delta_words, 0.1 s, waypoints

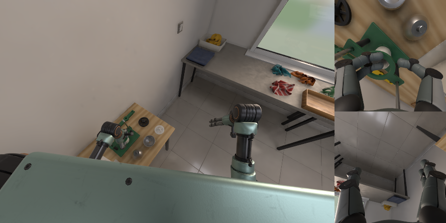R 333 578 275, 15 96 25, -98 12 13, 126, tips 0 -75 146, 12 74 147, -12 74 147. L -284 765 240, -1 100 7, 9 7 -99, 27, tips 0 23 129, 12 -21 131, -12 -21 131. Base. Camera 892, 1 85 53, 100 -1 0

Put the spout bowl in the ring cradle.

R right 12 down 2 near 4 tipaway 0i500500500m500500500 L right 10 up 4 near 4 tipaway 1 open 1t500500500i500500500m500500500 B465439403
